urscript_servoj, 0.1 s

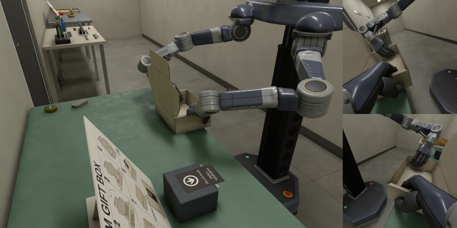R joints 33 76 -94 54 129 -93 -67, 454 -140 812, -50 2 -86, -8 99 8, 5, tips 16 39 123, 21 59 125, 4 59 124, -13 59 121, -28 60 109. L joints 44 74 -94 73 128 -73 -63, 448 104 815, -32 -20 -93, -5 98 -19, 5, tips 15 -41 123, 21 -60 124, 4 -62 124, -12 -61 120, -26 -68 109. Torso joints 481. Base. Camera 901 875 1328, -33 -82 -48, -92 38 -2
servoj([0.5774, 1.3325, -1.6473, 0.9369, 2.2587, -1.6250, -1.1761]) # right
rq_move(241) # right
set_thumb([0.016, 0.039, 0.123]) # right
set_index([0.021, 0.059, 0.125]) # right
set_middle([0.004, 0.059, 0.124]) # right
set_ring([-0.013, 0.059, 0.121]) # right
set_little([-0.028, 0.060, 0.109]) # right
servoj([0.7625, 1.2954, -1.6452, 1.2727, 2.2315, -1.2823, -1.1075]) # left
rq_move(242) # left
set_thumb([0.015, -0.041, 0.123]) # left
set_index([0.021, -0.060, 0.124]) # left
set_middle([0.004, -0.062, 0.124]) # left
set_ring([-0.012, -0.061, 0.120]) # left
set_little([-0.026, -0.068, 0.109]) # left
set_torso([0.481])
set_base([0.000, 0.000, 0.0000])

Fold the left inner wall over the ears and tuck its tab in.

servoj([0.5601, 1.3120, -1.6568, 0.8929, 2.2682, -1.6503, -1.1731]) # right
rq_move(255) # right
set_thumb([0.017, 0.048, 0.120]) # right
set_index([0.021, 0.053, 0.123]) # right
set_middle([0.004, 0.058, 0.124]) # right
set_little([-0.028, 0.059, 0.109]) # right
servoj([0.6687, 1.3216, -1.6739, 1.1646, 2.2698, -1.3506, -1.0541]) # left
rq_move(255) # left
set_thumb([0.016, -0.050, 0.119]) # left
set_index([0.020, -0.056, 0.123]) # left
set_middle([0.004, -0.064, 0.124]) # left
set_ring([-0.012, -0.060, 0.120]) # left
set_little([-0.027, -0.067, 0.109]) # left
set_base([0.000, 0.000, -0.0005])
